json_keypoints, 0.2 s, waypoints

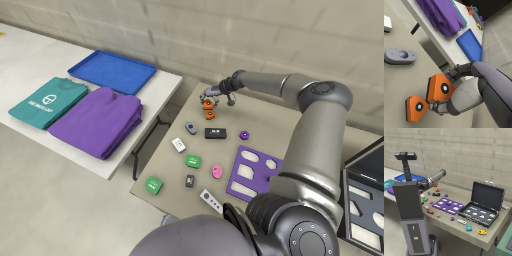R 576 -221 118, 4 5 -100, 57 82 6, 45, tips 13 9 105, 20 66 106, 5 66 105, -9 36 47. Base. Head -14 57. Camera 118 -20 664, 52 -13 -84, -25 -97 0
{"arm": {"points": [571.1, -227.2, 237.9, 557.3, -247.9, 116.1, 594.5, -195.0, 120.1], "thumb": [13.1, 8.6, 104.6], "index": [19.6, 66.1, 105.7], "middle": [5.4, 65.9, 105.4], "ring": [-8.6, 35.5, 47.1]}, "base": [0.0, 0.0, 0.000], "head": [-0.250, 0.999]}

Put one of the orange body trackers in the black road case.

{"arm": {"points": [566.1, -231.8, 237.9, 557.2, -245.9, 116.4, 584.3, -203.6, 119.9], "thumb": [14.0, 27.0, 102.5], "index": [18.8, 57.3, 104.6], "middle": [5.2, 56.0, 103.2], "ring": [-8.6, 35.6, 47.0]}}
